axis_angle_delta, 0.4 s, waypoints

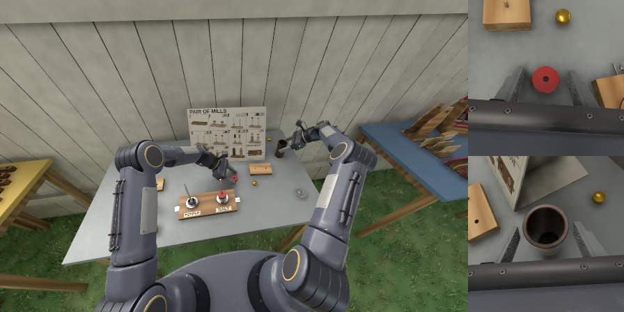R 651 -389 81, 35 61 -71, 87 -50 0, 76. L 524 -88 18, -19 -68 -71, -97 26 1, 61. Base. Camera 53 -14 697, 67 -10 -73, -15 -99 0

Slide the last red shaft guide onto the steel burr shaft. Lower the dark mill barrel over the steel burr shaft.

right position: 0.2 0.3 -0.6
left position: 0.0 -0.1 -0.1; rotation: 0.93 0.00 0.36 0.1; gripper: 3.0
base: 0.0 0.0 0.0
